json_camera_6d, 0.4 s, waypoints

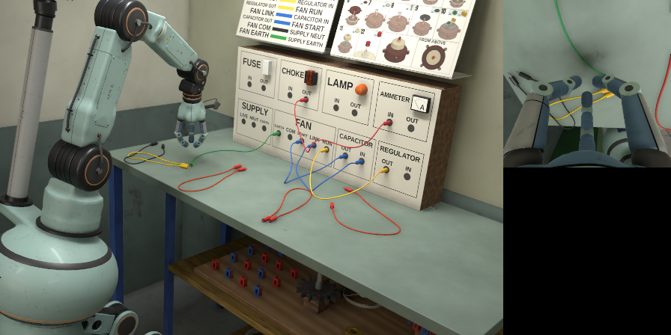R -196 -84 1862, -8 85 52, 4 52 -85, 20, tips 0 -18 147, 15 9 147, -16 9 147. Base. Camera 630, 7 -94 -34
{"arm": {"position": [-0.196, -0.084, 1.862], "rotation": [0.996, 0.042, 0.076, 0.042, 0.521, -0.852], "gripper": 0.020, "thumb": [0.000, -0.018, 0.147], "index": [0.015, 0.009, 0.147], "middle": [-0.016, 0.009, 0.147]}, "base": [0.000, 0.000, 0.000]}

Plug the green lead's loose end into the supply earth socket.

{"arm": {"position": [-0.192, -0.076, 1.862], "rotation": [0.871, -0.175, 0.460, 0.486, 0.449, -0.750], "gripper": 0.020, "thumb": [0.000, -0.018, 0.147], "index": [0.015, 0.009, 0.147], "middle": [-0.016, 0.009, 0.147]}, "base": [0.000, 0.000, 0.000]}
